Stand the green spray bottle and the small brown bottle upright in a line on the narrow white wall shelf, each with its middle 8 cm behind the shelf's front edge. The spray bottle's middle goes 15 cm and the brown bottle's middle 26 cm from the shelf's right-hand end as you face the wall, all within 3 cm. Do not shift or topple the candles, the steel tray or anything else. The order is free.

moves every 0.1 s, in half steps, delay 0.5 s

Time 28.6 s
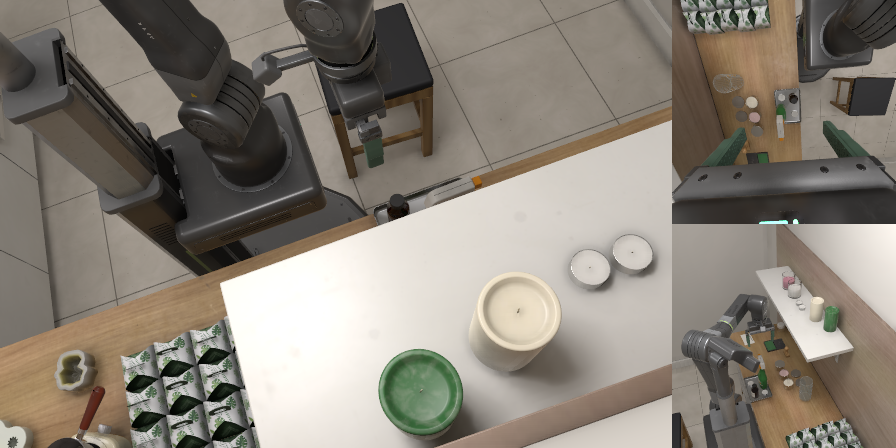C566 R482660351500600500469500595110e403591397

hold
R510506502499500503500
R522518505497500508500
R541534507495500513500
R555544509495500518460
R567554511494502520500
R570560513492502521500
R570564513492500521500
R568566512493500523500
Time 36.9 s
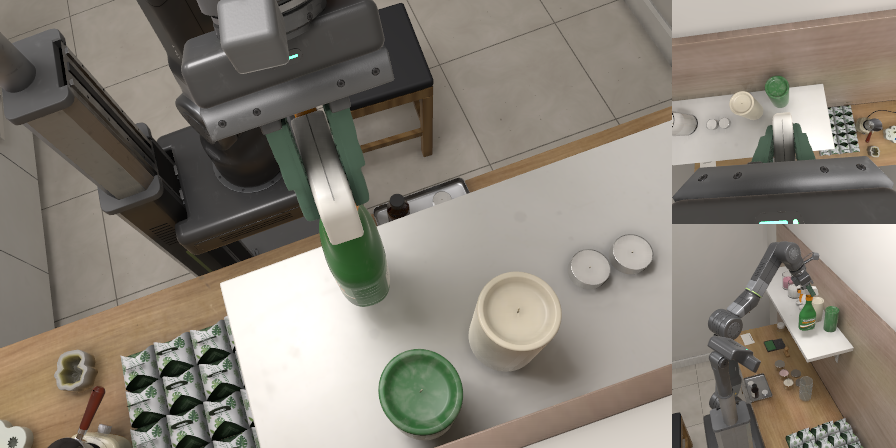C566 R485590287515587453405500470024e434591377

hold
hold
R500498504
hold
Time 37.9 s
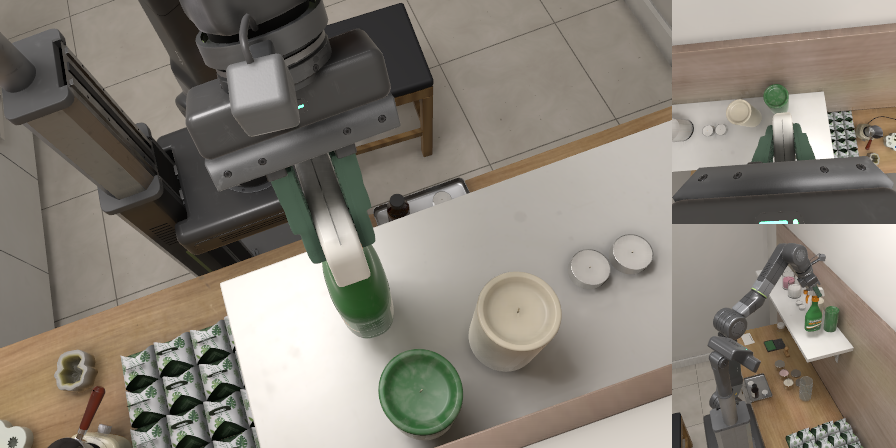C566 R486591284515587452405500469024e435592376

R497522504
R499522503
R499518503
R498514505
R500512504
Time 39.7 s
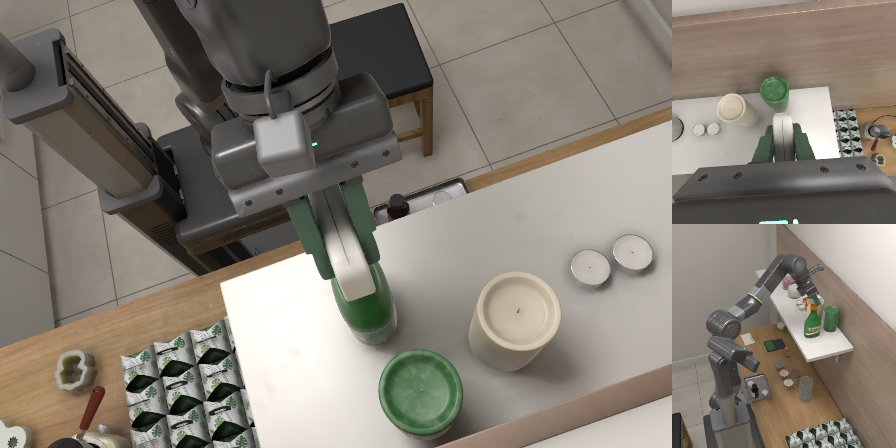C566 R486602284516587452405500469024e430590381

hold
hold
hold
hold
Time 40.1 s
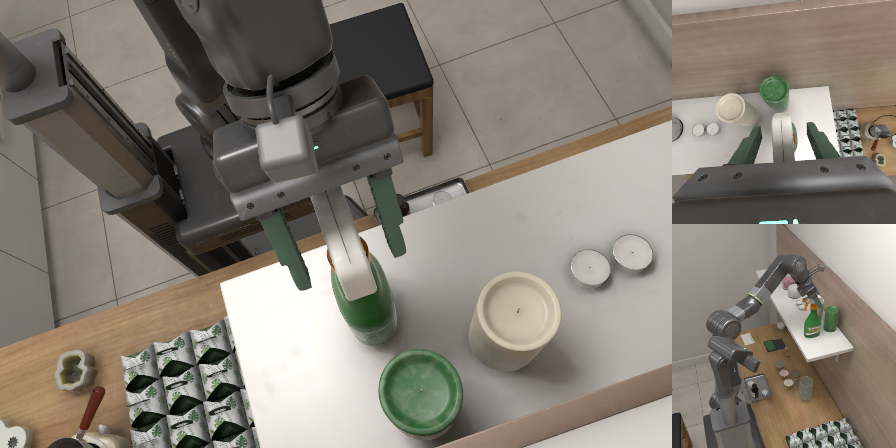C566 R486602284516587453405500469064e430590381

R495482513
R491462528
R484452552498502501500
R478452570498506501500
R471462589499510498500
R467474599499514498500
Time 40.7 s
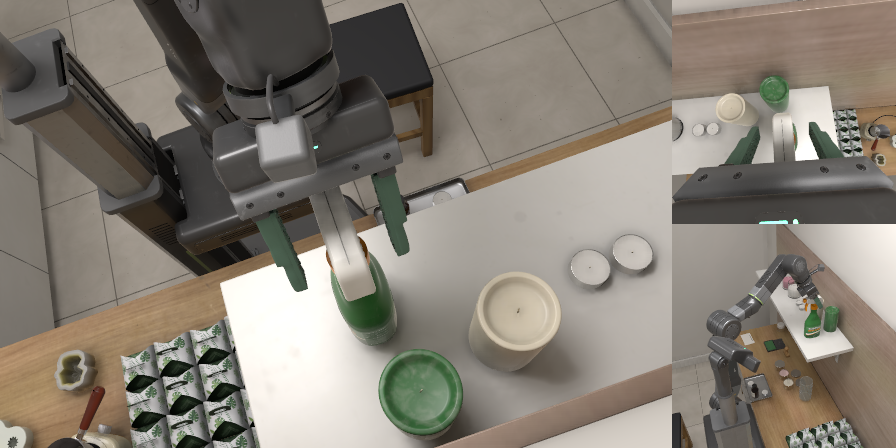C566 R486601285516587453405500469069e429590381

R464488603497518499500
R466504602498520501515
R468526597500524500500
R469548590503528501500
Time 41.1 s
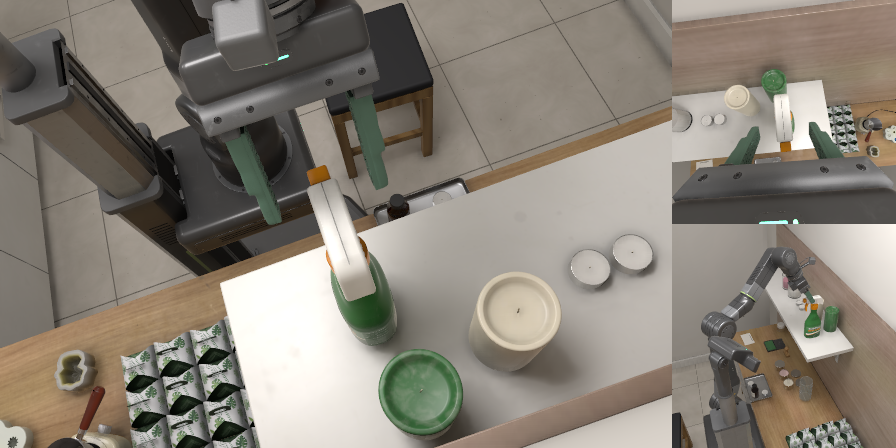C566 R480591302513586451403500474069e423590388

R475572574503530501500
R481588558504532500500
R487600544506532499500
R491604533506532499500
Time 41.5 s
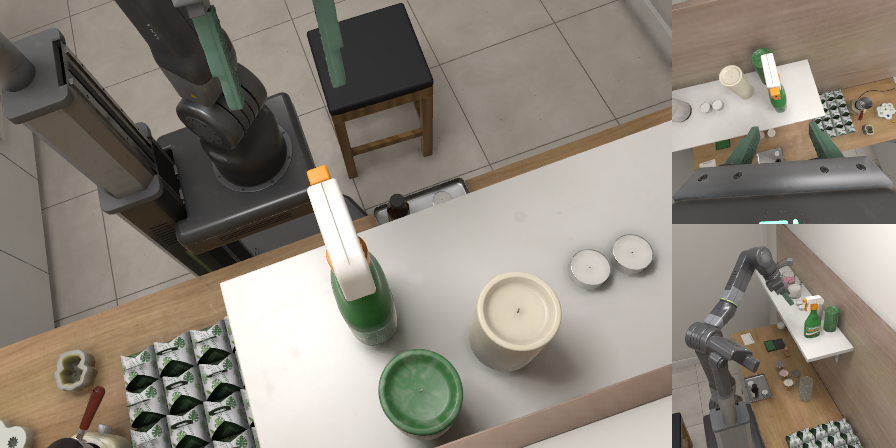C566 R474592321506585448401500488069e407590397

R497606526506532499500
R499606522506532499500
R501606522506530499500
R503606521505530497500
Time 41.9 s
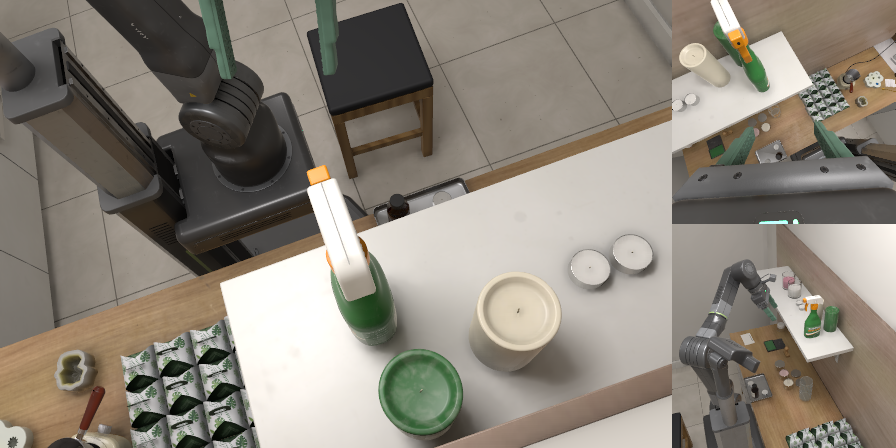C566 R469611334494586450401500512084e394593397

R508606521507530497500
R512606521507530497500
R516606521505530497500
R519604522505528497500
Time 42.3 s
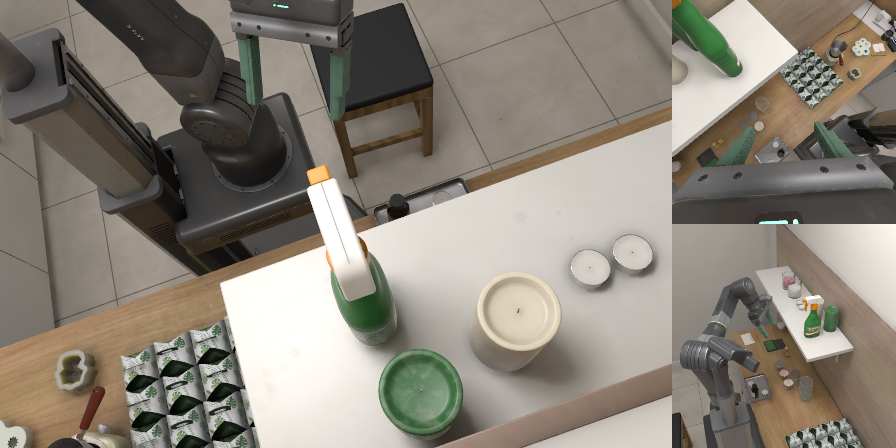C566 R468637339482588457407500538084e393593396

R522602523505528496500
R524602524505526496500
R528600527503526496500
R531598529503524496500
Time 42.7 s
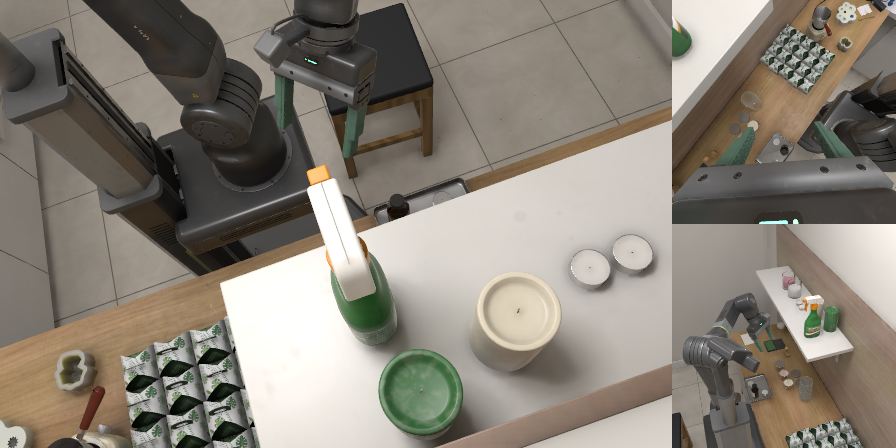C566 R471661344475590465419500558084e399591394

R534598530503524496500
R534598530503522496500
R535596532503522496500
R535596532503522496500
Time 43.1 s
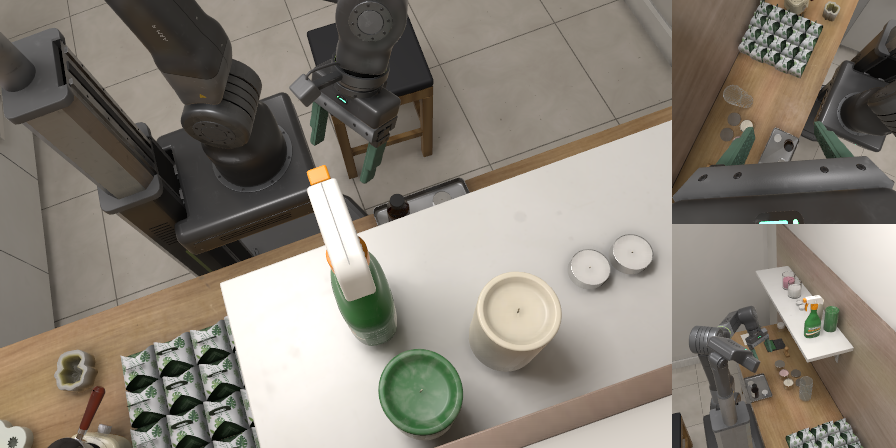C566 R475680348471592472430500572084e413590392

R535596532501520497500
R535596532501520497500
R533596533503520496500
R532596531503518496500
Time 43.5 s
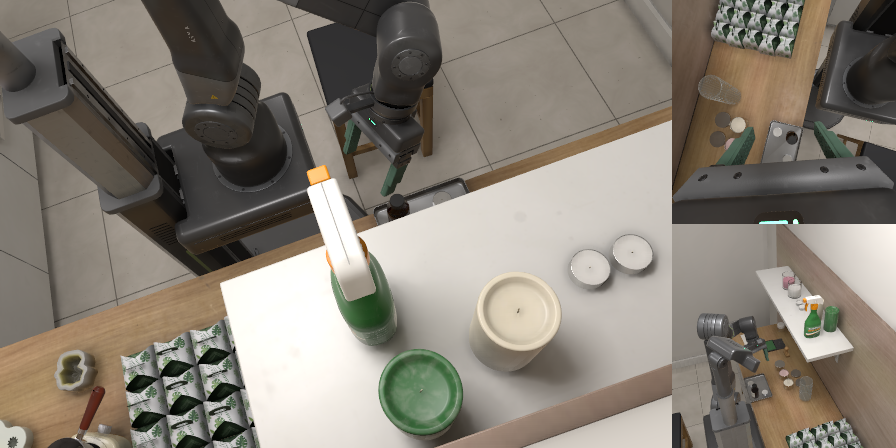C566 R484705356469593480446500584084e433590390

R525590526501516497500
R518580520501514497500
R509564514501510497500
R500546509501506497500
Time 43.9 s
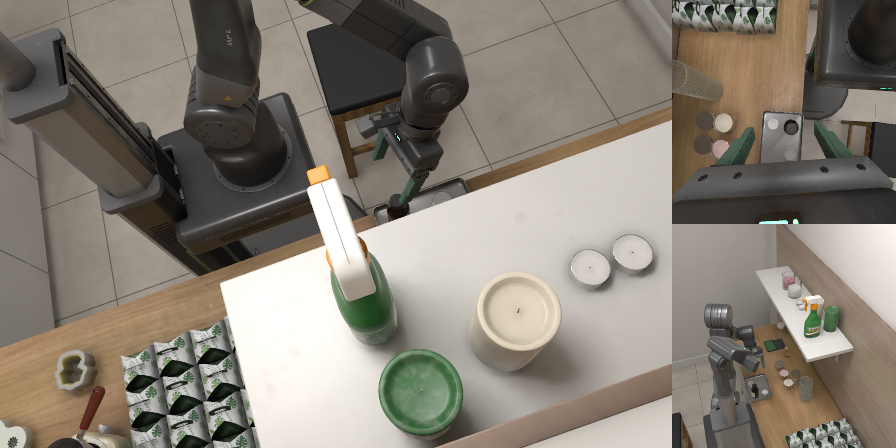C566 R491724362467593485458500591084e457596389

R497522504
hold
R497498499
hold
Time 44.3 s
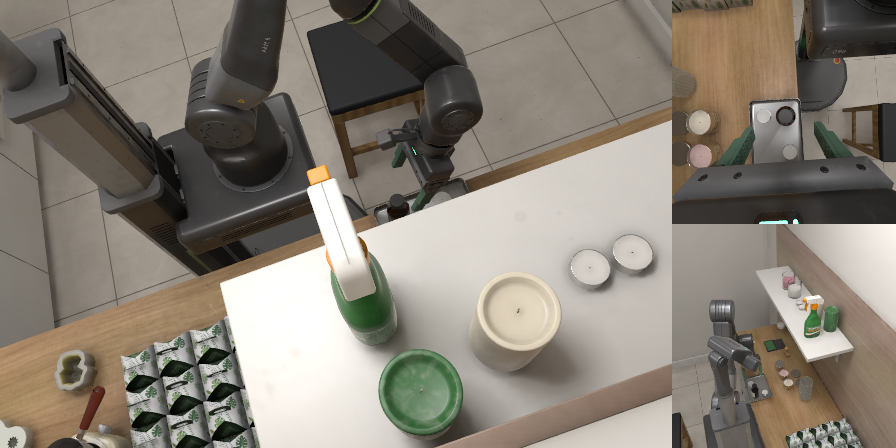C566 R495742366467594489468500595084e475605390

hold
hold
hold
R497498499
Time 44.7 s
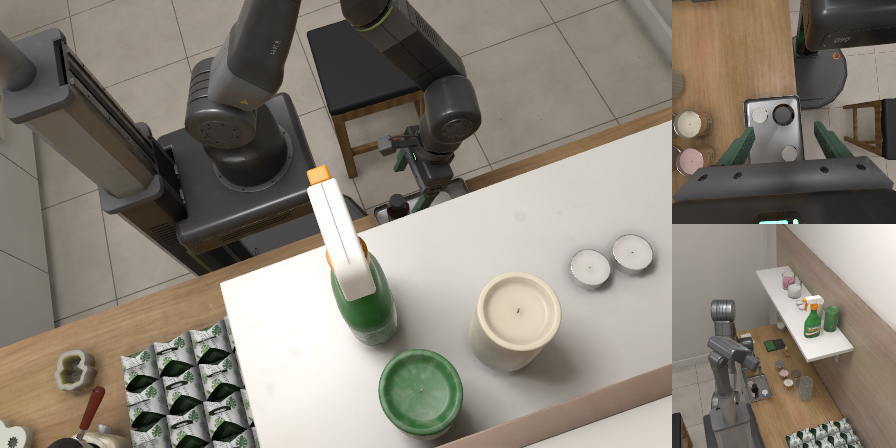C566 R495745367467594490469500595084e478607390

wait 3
R493518499
R485538496
R481552493
R480558494
R478556495
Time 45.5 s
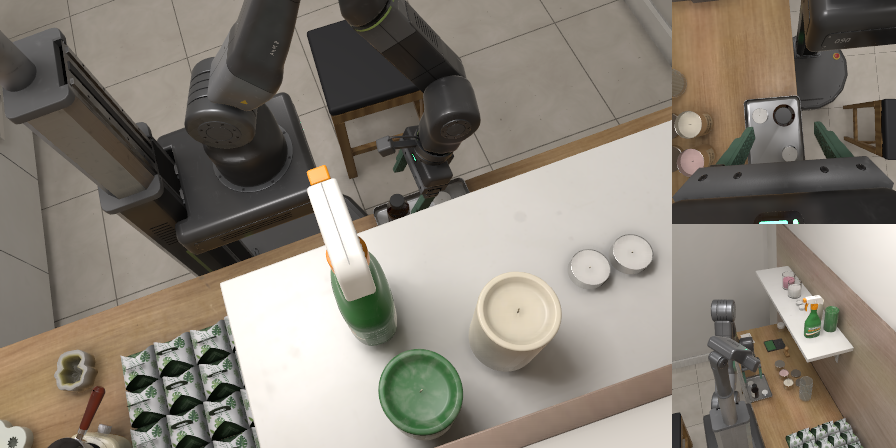C566 R495745367467594490469500595084e477607390

R480550496
R482542495
R487532495499500498490
R490522498
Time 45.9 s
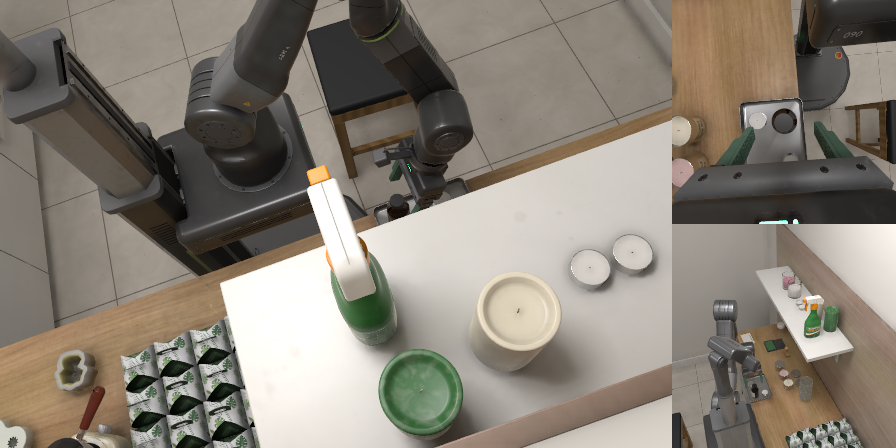C566 R491755365467594490469499595084e486613388

R493514499500500500460
R496506500500500500465
R498502501
hold
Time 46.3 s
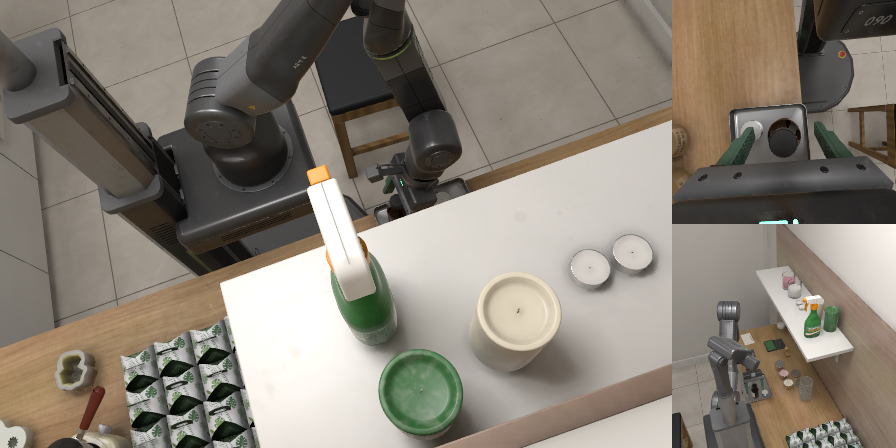C566 R488766364468594489469500595083e495620387

hold
R498484501500500500495
R498466501
R497446499500498500500
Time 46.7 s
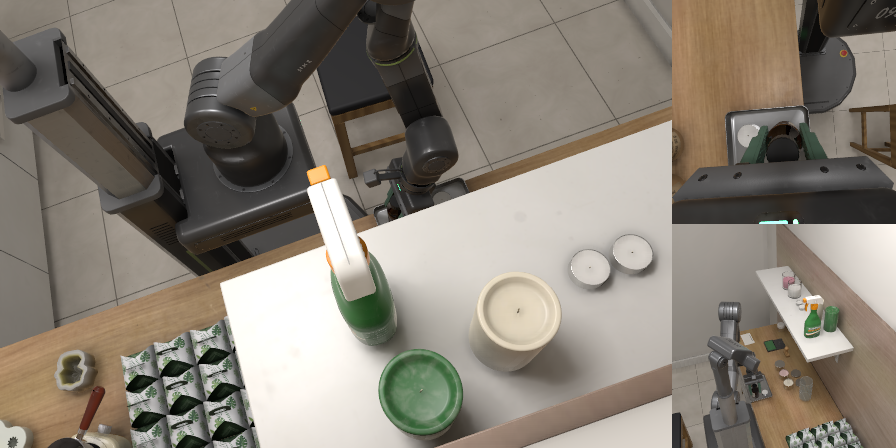C566 R487767364468594489469500595043e496622387

R498430496500496500500
R499414494500494500500
R501402488500490500500
R504396485500486500500
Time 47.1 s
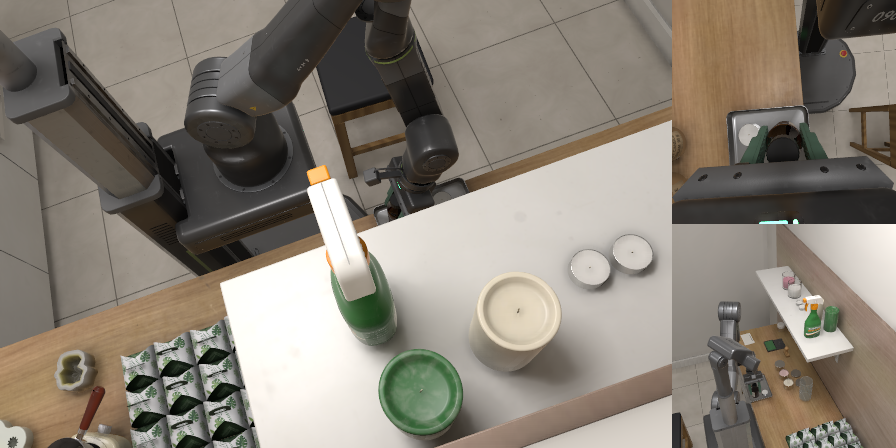C566 R487762364468594489468500595043e493619387

R505394482498484501500
R506394480498482501500
R506396480500482500500
R506396480501482502500
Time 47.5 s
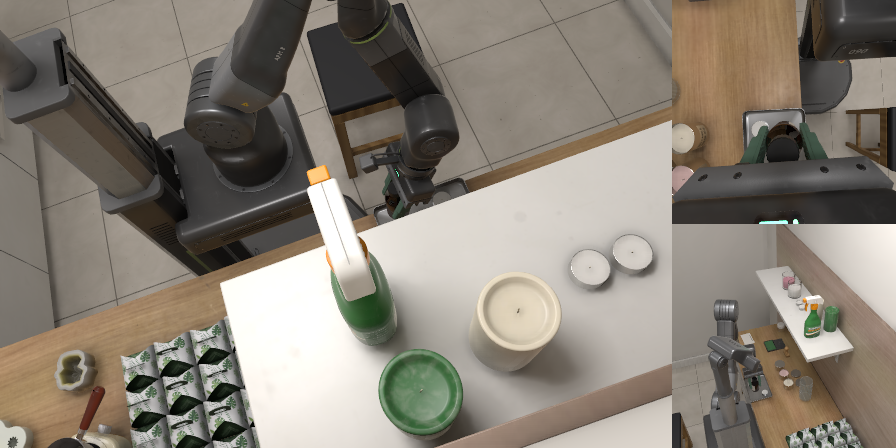C566 R488743362469594488462500593043e476605387

R508396479499482503500
R508396479498480501500
R507396477500480500500
R509396476500480500500
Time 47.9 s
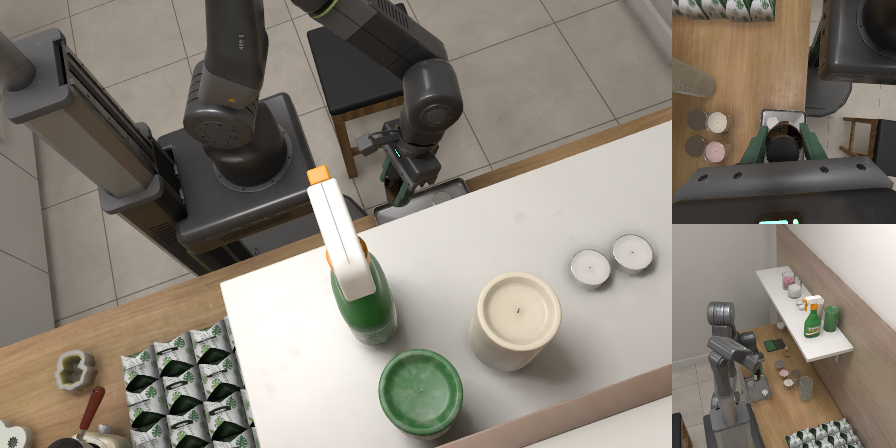C566 R489723358471594484452500588043e453595388

R510398473500478500500
R510398473500478500500
R510398473498478501500
R511398471498476501500
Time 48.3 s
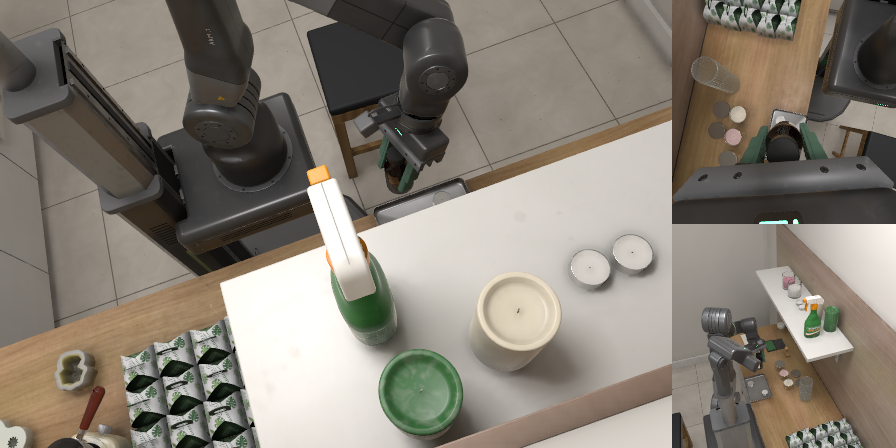C566 R491700353473594480439500580043e436591389

R510400469500476500500
R511400466500478500500
R512400464498476501500
R514404458498474501500
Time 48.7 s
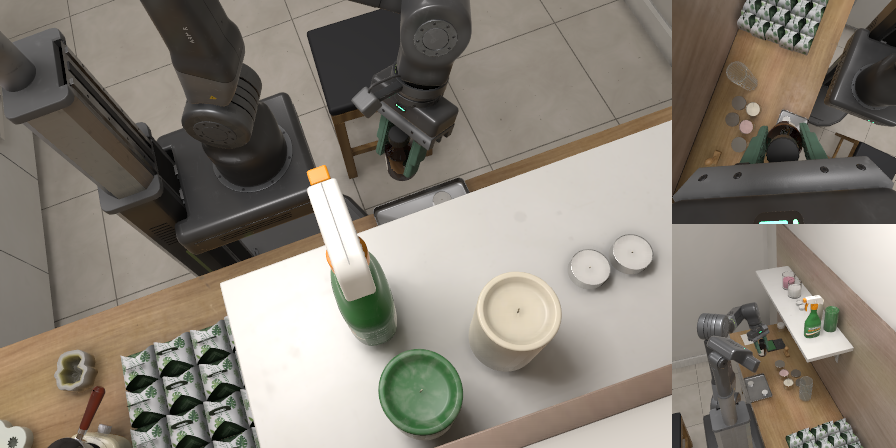C566 R493674346477594475425500567043e425590390

R515408453500474500500
R518412445500474500500
R521418437500472500500
R526434424497470499500
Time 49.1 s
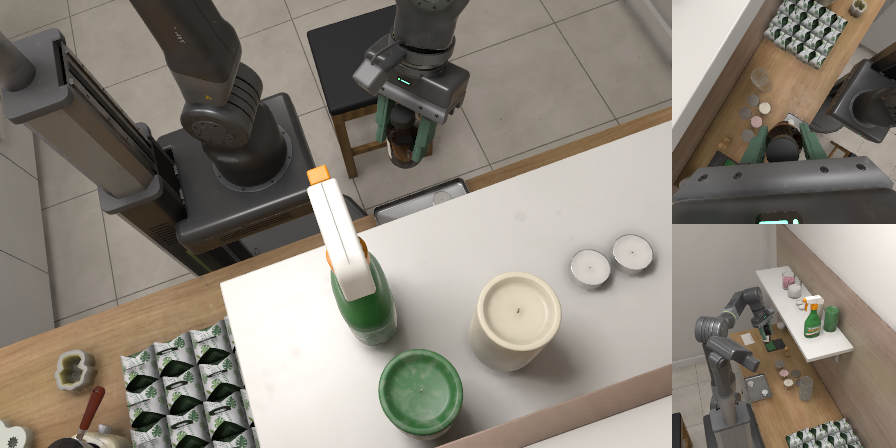C566 R496655340481594471416500554043e422590390

R530450413497470499500
R531470410500472500500
R531488410500472500500
R526500419497476499500
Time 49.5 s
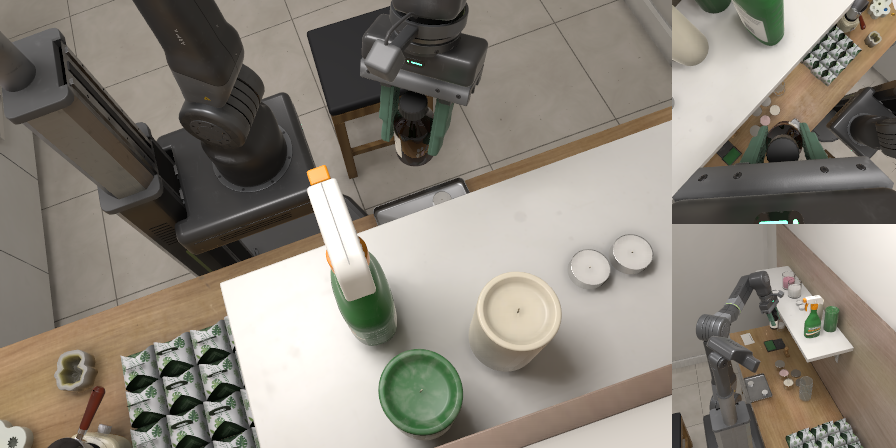C566 R500635328488594469407499536043e426590388

R520506433497482499500
R515506453498488501500
R512506468500492500500
R506502484499494498500
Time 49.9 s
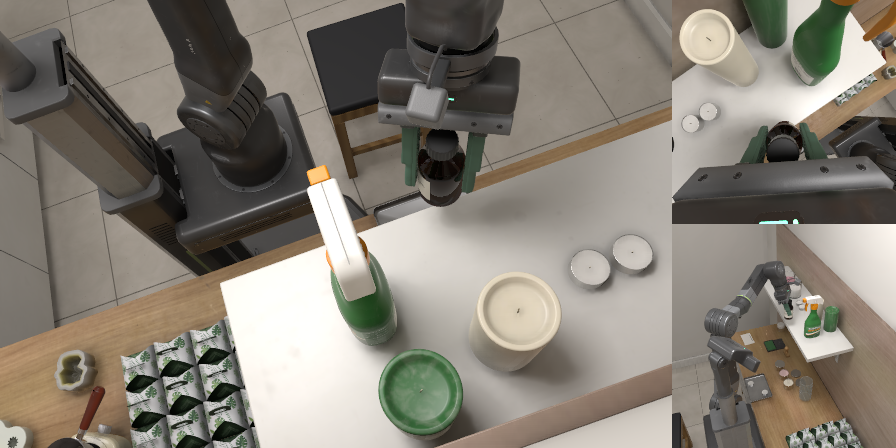C566 R507628308495594467401500514043e438592381

R498500496
hold
hold
hold
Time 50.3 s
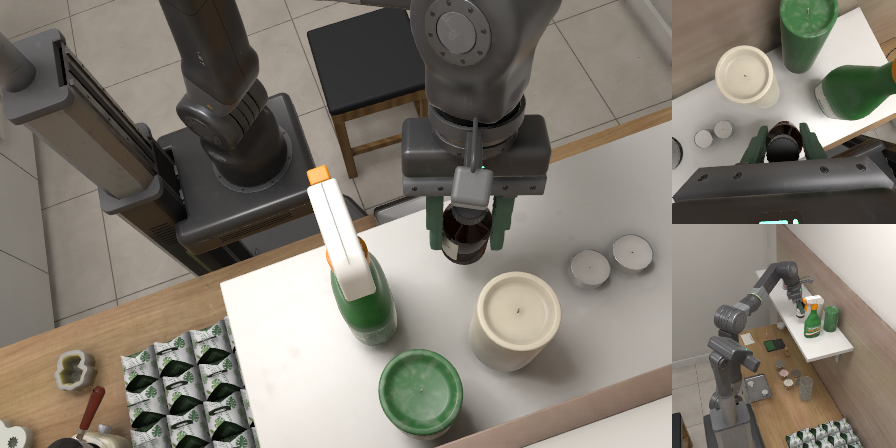C566 R511630295499594466400500503043e444594375

hold
hold
R500498504
hold
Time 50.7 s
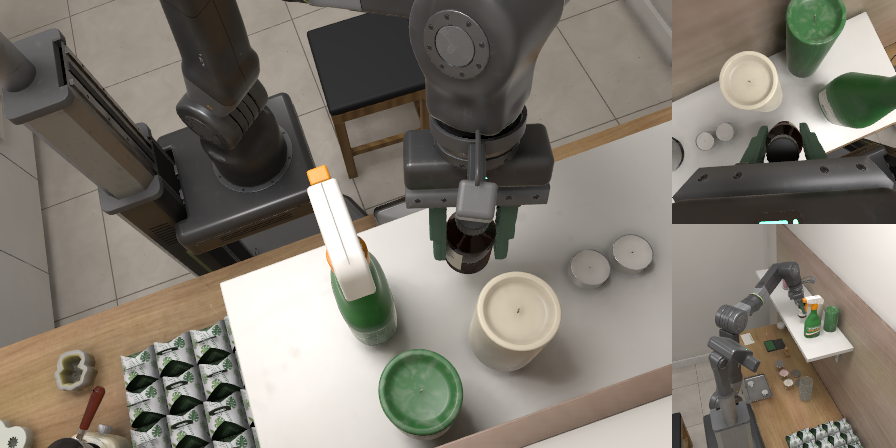C566 R511630295499594466400500503043e444594375

hold
hold
R496512502
R496524502
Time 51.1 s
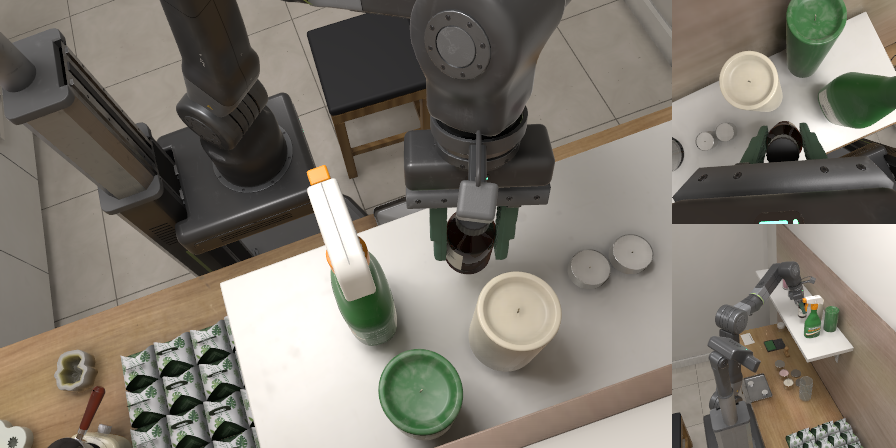C566 R511630295499594466400500503043e444594375

R499526503
R499524503
R499522503
R497518504
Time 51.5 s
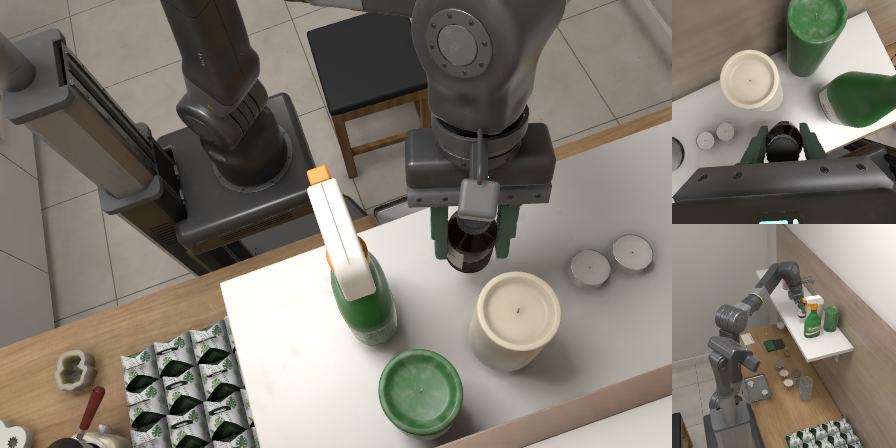C566 R511631295499594466400500503043e444593376

R497516504
R499512503
R498510501
R498508501
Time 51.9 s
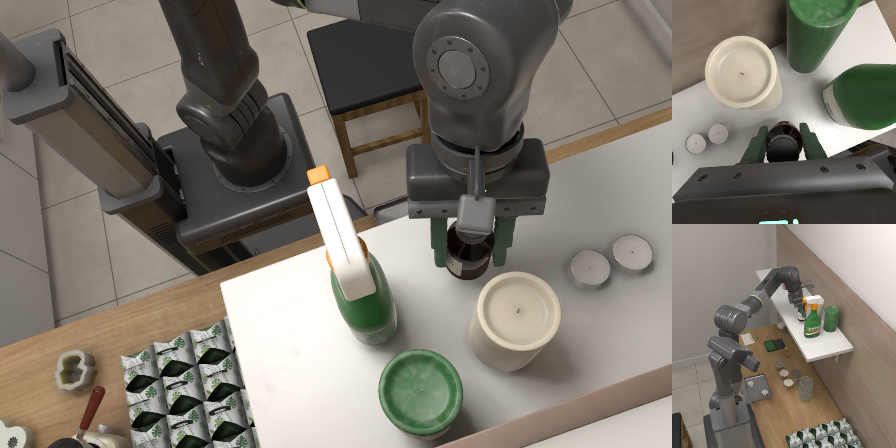C566 R511638295499594466400500503043e443593376

hold
R499502503
hold
hold
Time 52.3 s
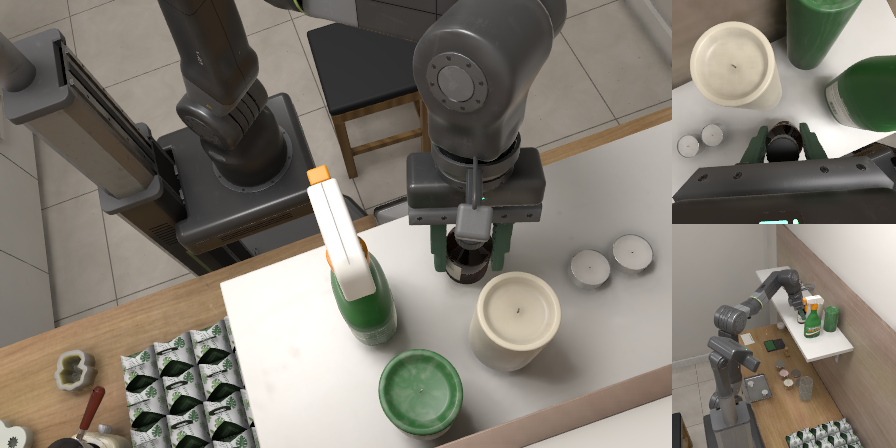C566 R511641295499594466400500503043e443593376

R499502503500500500540
R499502503500500500540
R499502503500500500540
R499502503500500500540
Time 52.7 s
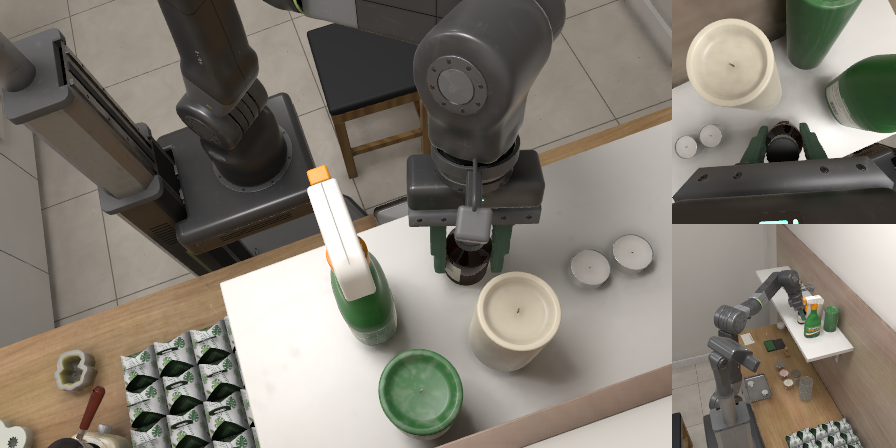C566 R511641295499594466400500503043e443593376

R499502503500500500540
R499500503500500500520
hold
R496498502
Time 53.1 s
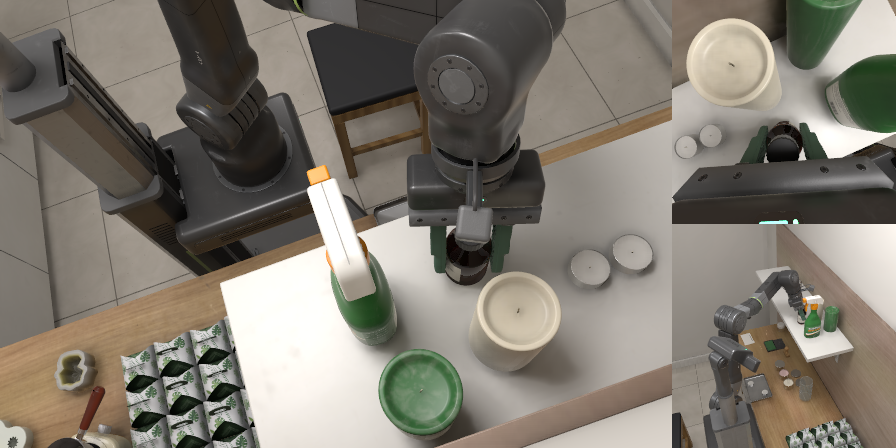C566 R511641295499594466400500503043e443593376

R496486506
R498468514
R498450529
R498438547
R496436566500498500500
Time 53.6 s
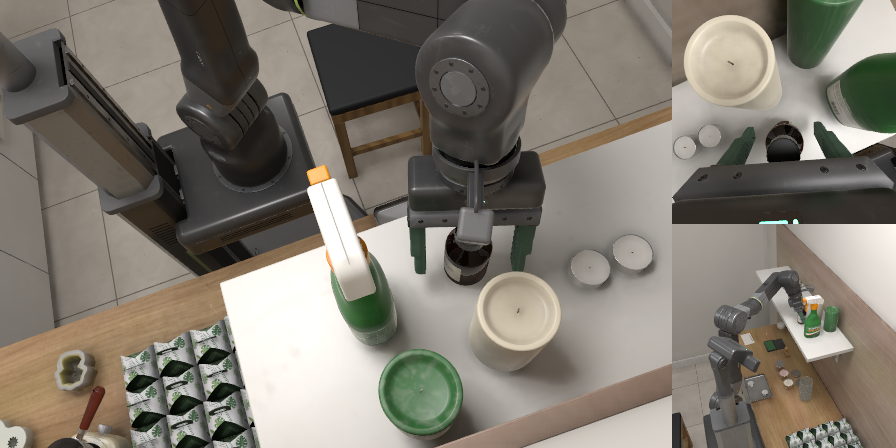C566 R511641295499594466400500503083e443593376

R490444582
R482456584
R476470575
R473480559502502499500
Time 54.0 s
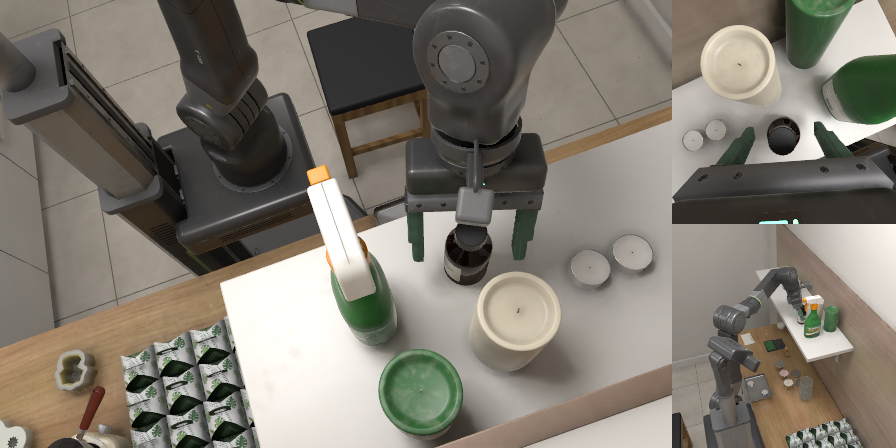C566 R511633299499594466400500503084e441592379

R477486544
R482492528
hold
hold
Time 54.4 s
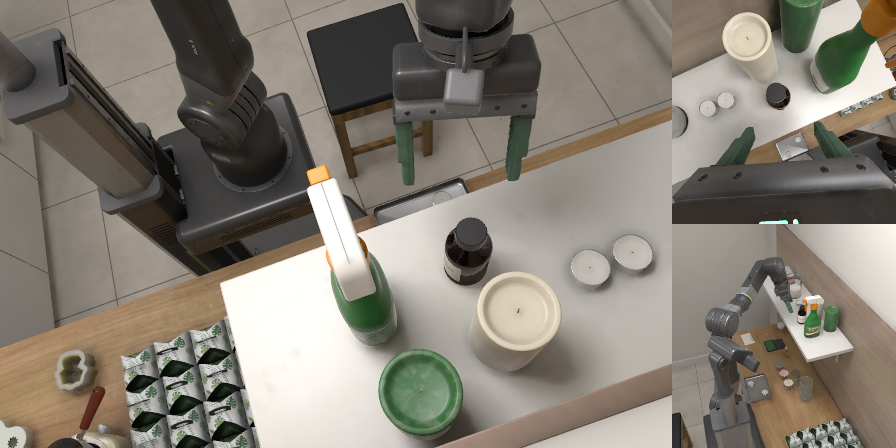C566 R508622316499594465400500502084e433590385

R501502502
hold
hold
hold
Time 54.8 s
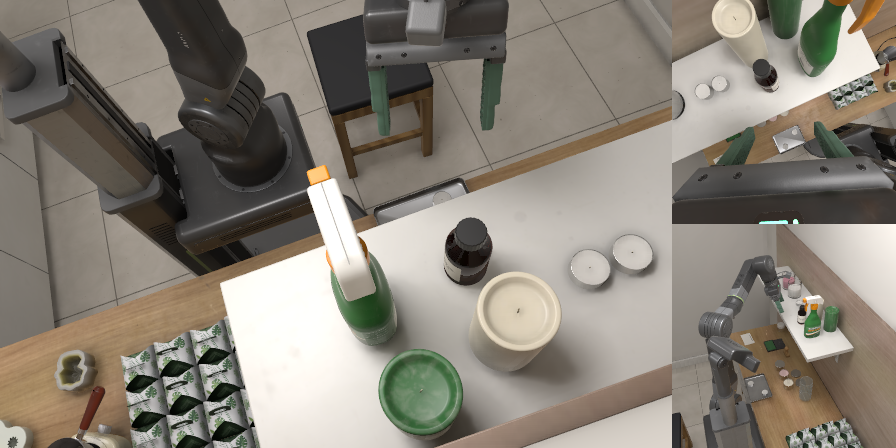C566 R504620324499594466400500503084e427590388

hold
hold
hold
hold
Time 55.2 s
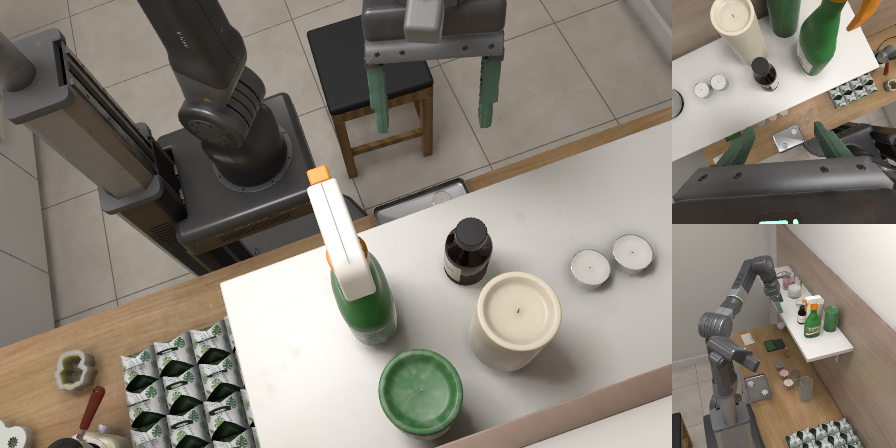C566 R504620324499594466400500503084e428590388

hold
hold
hold
hold
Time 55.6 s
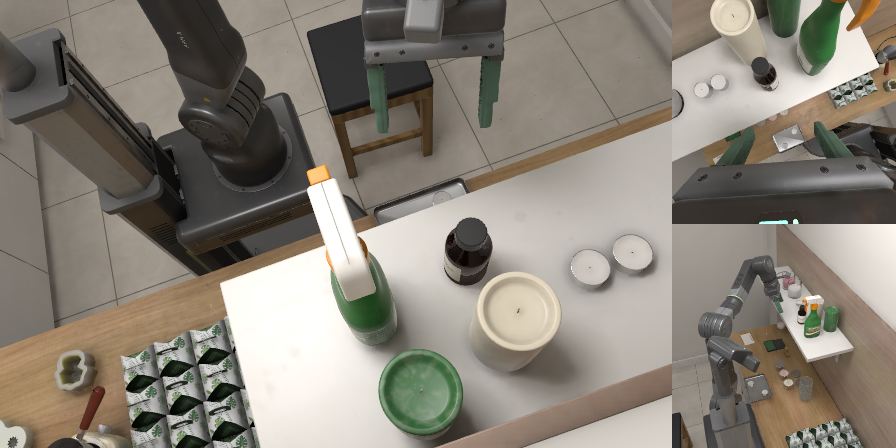C566 R504620324499594466400500503084e428590388

hold
hold
hold
hold
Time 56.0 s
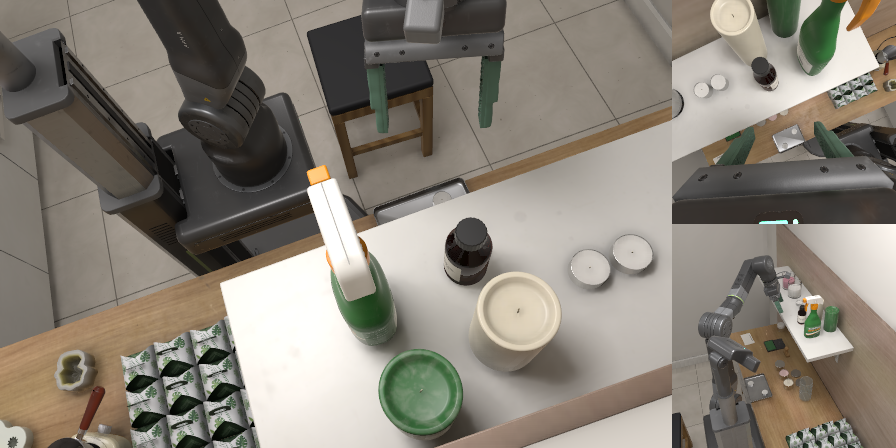C566 R504620324499594466400500503084e428590388

done
